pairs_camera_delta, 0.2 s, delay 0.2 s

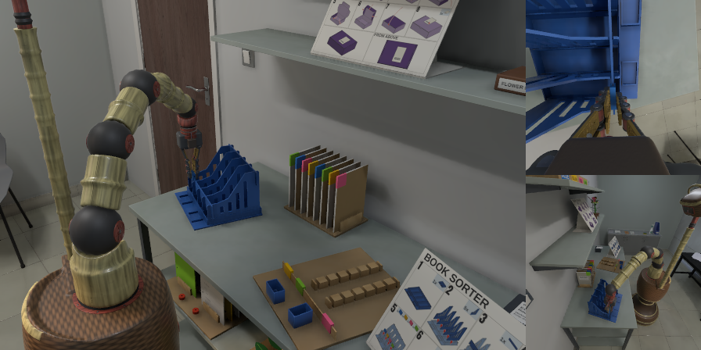R -284 -7 1882, 1 90 44, -92 18 -35, 9. Base. Camera 917, -1 -90 -44

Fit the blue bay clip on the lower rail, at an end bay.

position x=+0 y=+18 z=+8 rotation rx=+0.1 ry=+0.1 rz=+0.1 grip=-9 | base forward=+0 left=+0 turn_left=+0.0
